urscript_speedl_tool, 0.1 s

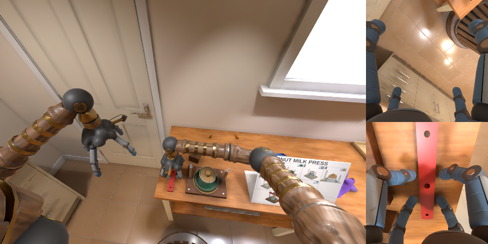R -61 858 414, 0 100 0, -62 0 78, 68, tips 0 -44 179, 46 0 179, 0 44 179, -45 0 179. L -335 555 366, 0 100 0, 99 0 -11, 195, tips 0 110 179, 110 0 179, 0 -110 179, -110 0 179. Base. Camera 1749, 0 71 71, 100 0 0

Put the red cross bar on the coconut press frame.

speedl(in_tool([-0.003, 0.005, 0.031, 0.00, 0.00, 0.00]), a=5) # right
rq_move(194) # right
set_thumb([0.000, 0.041, 0.000]) # right
set_index([-0.044, 0.000, 0.000]) # right
set_middle([0.000, -0.038, 0.000]) # right
set_ring([0.039, 0.000, 0.000]) # right
speedl(in_tool([0.000, 0.000, 0.000, 0.00, 0.00, 0.00]), a=5) # left
rq_move(0) # left
set_thumb([0.000, 0.000, 0.000]) # left
set_index([0.000, 0.000, 0.000]) # left
set_middle([0.000, 0.000, 0.000]) # left
set_ring([0.000, 0.000, 0.000]) # left
set_base([0.000, 0.000, 0.00])
